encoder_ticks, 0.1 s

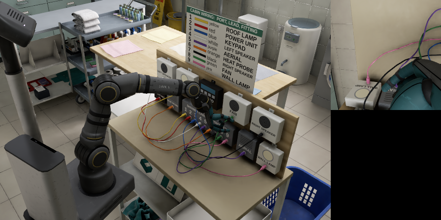R joints 12 13 -27 95 -17 39 -144, 441 -376 284, 45 -86 -23, -11 20 -97, 22, tips 12 15 105, 13 64 106, 5 36 62. Torso joints 574. Base. Camera -547 -762 1054, 68 48 -56, 57 -82 -1
2185,2193,1740,3126,1855,2488,405,22,12,15,105,13,64,106,5,36,62,574,0,0,2048

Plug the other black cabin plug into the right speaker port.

2141,2047,1737,3215,1764,2551,455,26,12,13,105,13,66,106,5,36,62,574,0,0,2048
